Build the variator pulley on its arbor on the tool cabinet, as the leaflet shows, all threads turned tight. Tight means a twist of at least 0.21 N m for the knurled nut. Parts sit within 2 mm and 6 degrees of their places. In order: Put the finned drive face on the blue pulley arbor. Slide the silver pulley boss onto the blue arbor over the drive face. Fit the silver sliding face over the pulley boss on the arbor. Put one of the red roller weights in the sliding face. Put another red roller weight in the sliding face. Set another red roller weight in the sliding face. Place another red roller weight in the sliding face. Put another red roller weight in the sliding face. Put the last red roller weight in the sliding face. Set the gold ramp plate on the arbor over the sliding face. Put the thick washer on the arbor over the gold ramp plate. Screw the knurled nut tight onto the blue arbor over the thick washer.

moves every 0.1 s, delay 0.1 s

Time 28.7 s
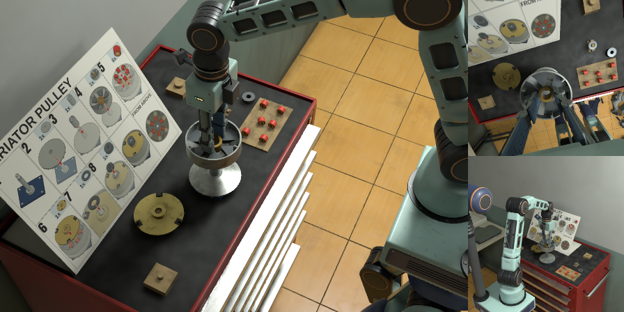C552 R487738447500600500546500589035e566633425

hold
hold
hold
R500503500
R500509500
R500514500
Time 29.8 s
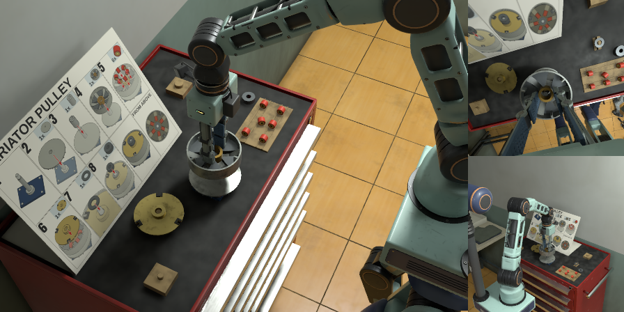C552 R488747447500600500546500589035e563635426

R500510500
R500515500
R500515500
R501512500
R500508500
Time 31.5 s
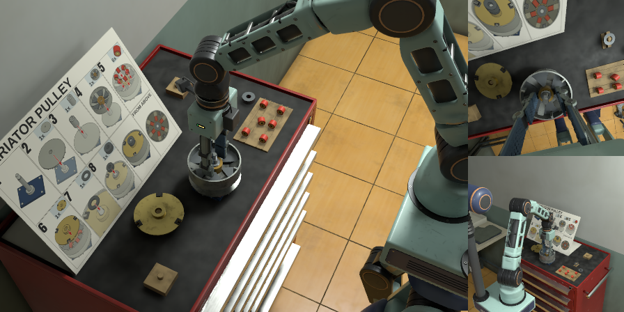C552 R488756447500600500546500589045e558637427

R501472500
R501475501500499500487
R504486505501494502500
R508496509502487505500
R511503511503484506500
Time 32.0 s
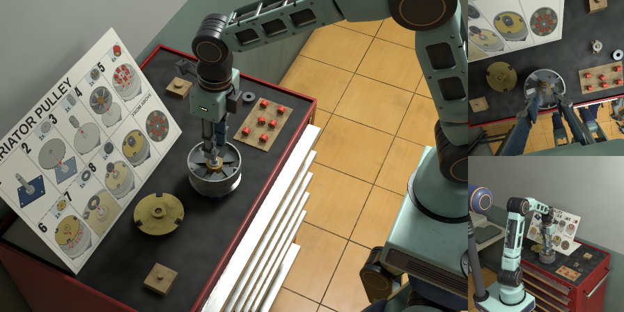C552 R489744448497600501540500592032e565634426

R511505512502484506500
R510507511502484506500
R510507511502484506500
R510506510501483507500
R510506511500483507500
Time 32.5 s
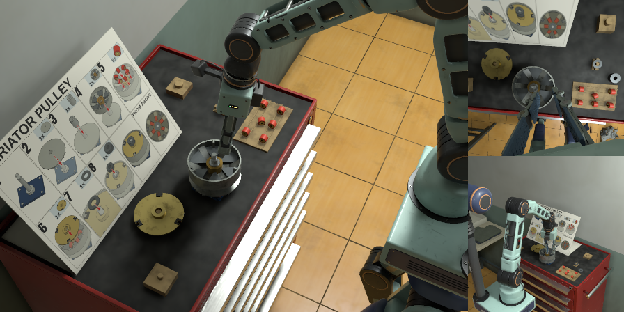C552 R494748454485599502510500599032e574630428

R510507512500484506500
R511507511500484506500
R511506511499484507500
R511506511499484507500
R510507511499483506500
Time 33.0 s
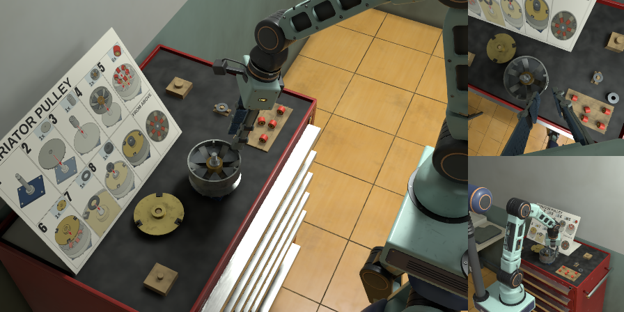C552 R500751460473596494480500598032e580629432

R510507510498483505500
R510507510497483505500
R511507511497483506500
R511507511497483506500
R511507511497483506500
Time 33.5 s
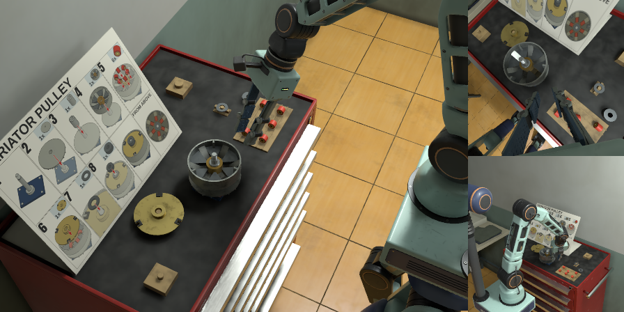C552 R506755466466592480450501587032e581630440

R510506511497483506500
R510506510496484505500
R511507510496484505500
R511507510496484504500
R511507511495483504500
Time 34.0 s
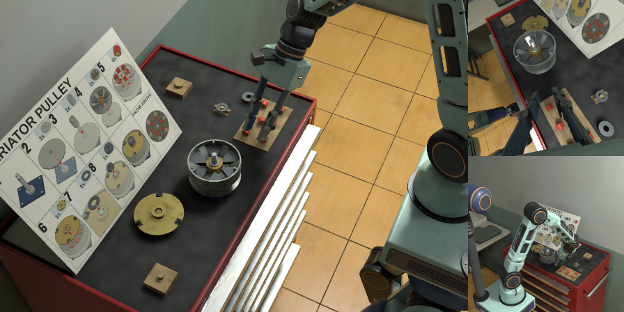C552 R512759471466586463426500567032e579634452

R510507510495484504500
R508505507496489502500
R505503504498494501500
hold
R500502500
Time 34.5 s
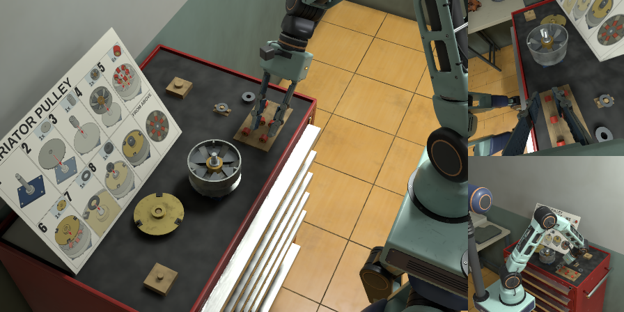C552 R516761475471582450414500550032e576640463

hold
hold
hold
R500504500
R500508500
R500510500
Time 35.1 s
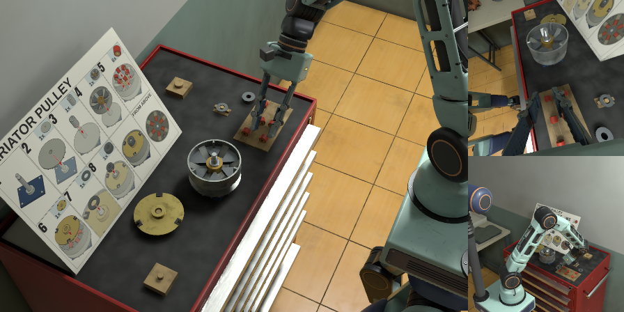C552 R516762475471582450414500551032e576641464

R500510500
R500510500
R500510500
R500507500
R500503500
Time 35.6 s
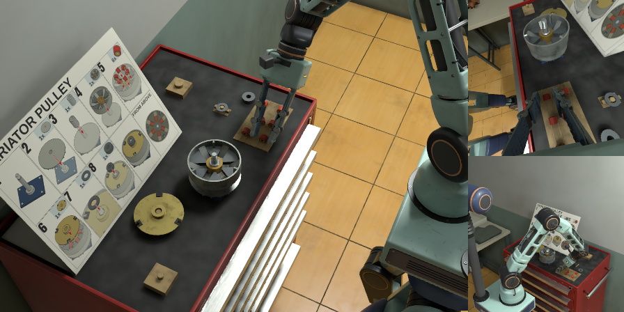C552 R516768475471582450414500550032e574643467

R500501500
R500500500500500500476
hold
hold
hold
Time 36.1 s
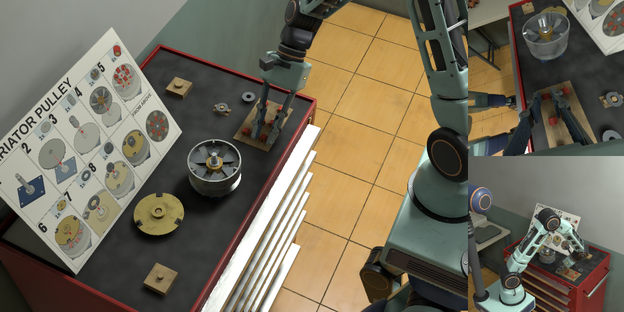C552 R516768475471582450414500550021e574644468

hold
hold
hold
hold
R500491500
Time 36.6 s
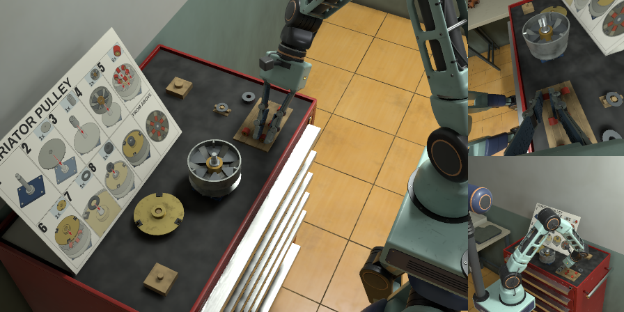C552 R516768475471582450414500550016e574644467

R500483500501500499500
R500487498507500496500
R499496497512499493500
R498500497514500491500
R498500498515500491500
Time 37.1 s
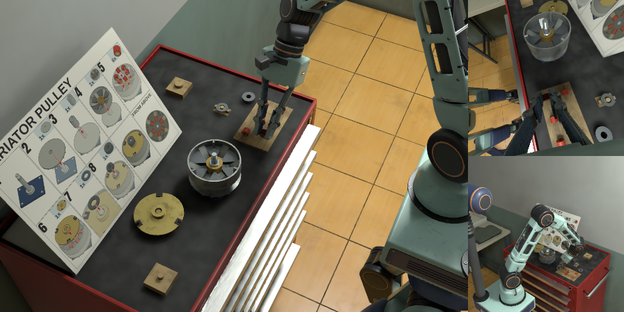C552 R516764475477589461413500550016e575639460

R499500497515500491500
R499500497515500492500
R498501497515500492500
R498501497515500491500
R498500497515500491500
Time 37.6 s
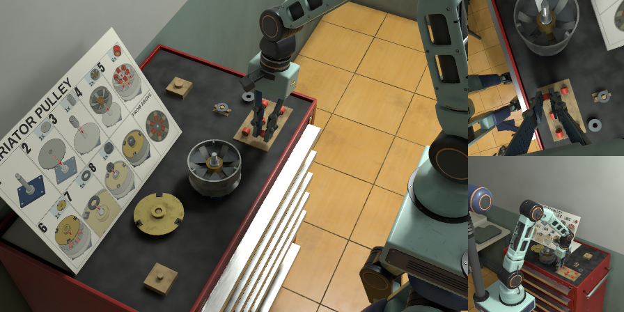C552 R515764473492599487414500550016e572634446

R499500497515500491500
R499500497515500491500
R499500497515500491500e484502476
R498500497515500491500
R498500497515500491500
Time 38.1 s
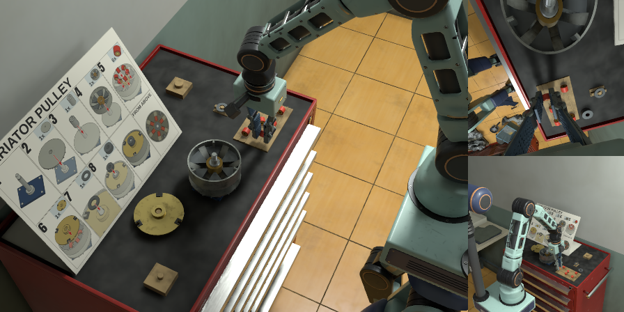C552 R514764472509598515413501550016e566634434

R499500498516500491500
R500500498515501492500
R499500497515501492500
R498500497515500491500
R499500497515500491500
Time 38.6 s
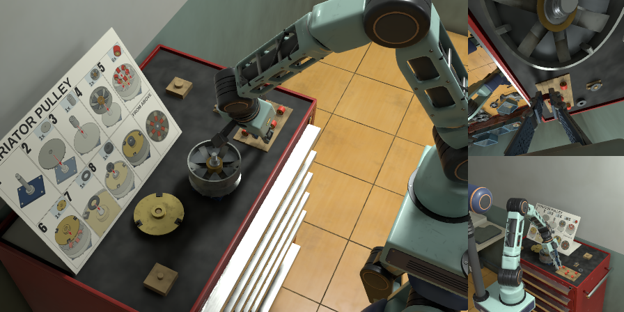C552 R513763471525587542414500551016e556638422

R499501497514500492500
R499507498509500495500
R500514499
R501513501
R500507500
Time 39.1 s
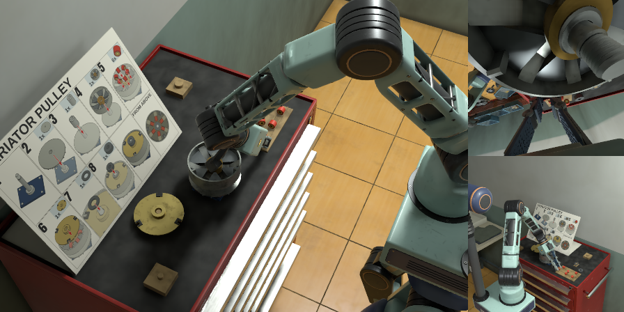C552 R513767470533576556414500551016e545646414

hold
R500501500500500500515
hold
hold
hold
